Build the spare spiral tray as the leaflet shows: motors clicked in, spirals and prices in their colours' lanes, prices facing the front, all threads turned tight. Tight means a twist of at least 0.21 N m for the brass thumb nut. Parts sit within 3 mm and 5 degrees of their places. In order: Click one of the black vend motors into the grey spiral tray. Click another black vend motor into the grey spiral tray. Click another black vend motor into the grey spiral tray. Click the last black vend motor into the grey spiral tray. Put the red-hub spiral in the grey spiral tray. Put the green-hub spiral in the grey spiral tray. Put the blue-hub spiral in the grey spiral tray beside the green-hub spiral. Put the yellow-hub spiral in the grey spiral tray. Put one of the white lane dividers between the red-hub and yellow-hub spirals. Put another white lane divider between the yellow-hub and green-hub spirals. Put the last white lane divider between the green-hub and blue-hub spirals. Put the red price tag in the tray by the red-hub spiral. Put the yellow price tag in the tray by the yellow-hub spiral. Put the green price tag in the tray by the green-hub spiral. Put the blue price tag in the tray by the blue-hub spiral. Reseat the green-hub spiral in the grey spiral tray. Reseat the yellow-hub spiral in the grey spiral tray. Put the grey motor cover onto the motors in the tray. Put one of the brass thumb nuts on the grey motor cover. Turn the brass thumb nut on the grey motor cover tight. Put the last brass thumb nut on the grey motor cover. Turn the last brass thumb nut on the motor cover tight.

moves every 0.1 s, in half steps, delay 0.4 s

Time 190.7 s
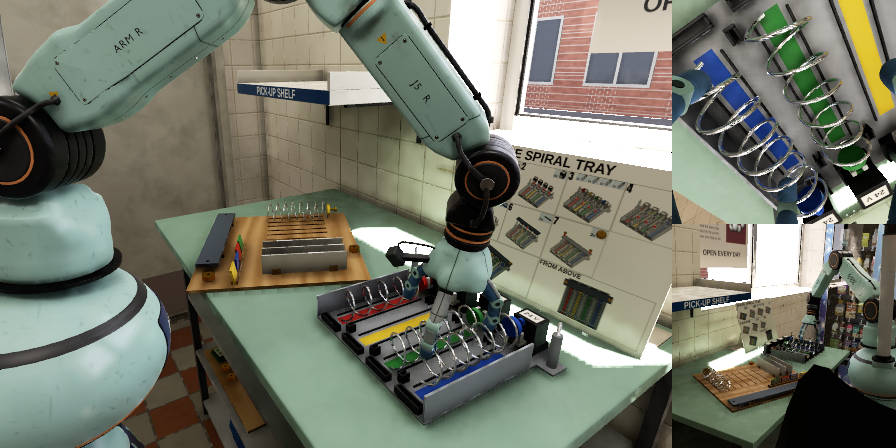C521 R539592387490598517550491586127t500436647i569540646m440539646e483470381

hold
R500504500497500496500
R498506499494500495500
R496508498492502494500
R495512497490502493500
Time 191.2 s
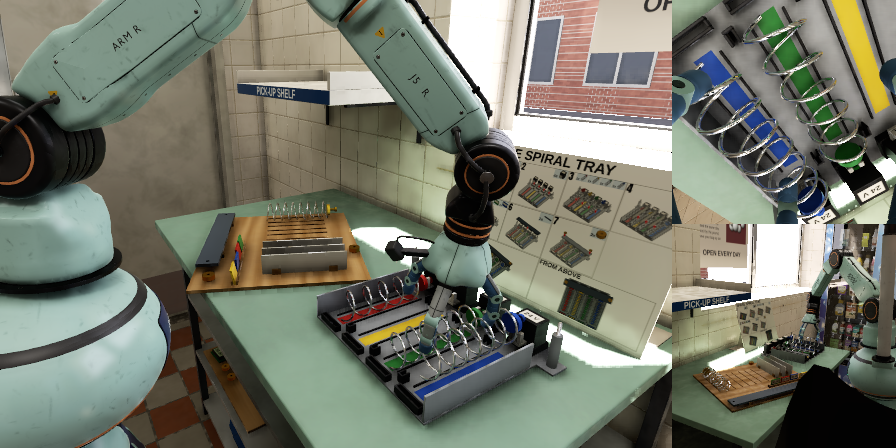C521 R539590387490598517551491586127t500436647i569540646m440539646e483469381

R496512498491500496500
R498508499493500497500
hold
hold
hold
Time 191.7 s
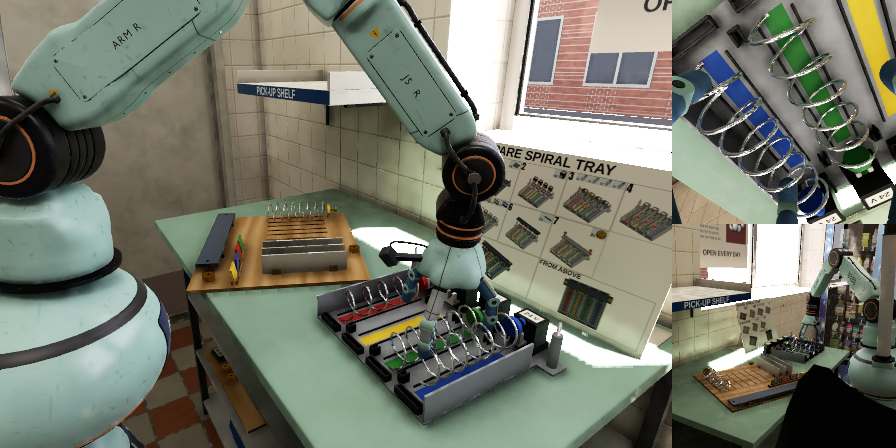C521 R538593386495599510551494586127t500436647i569540646m440539646e482468383

R500502500
R500506500
R500510500499502497500
R500512500
R499512502
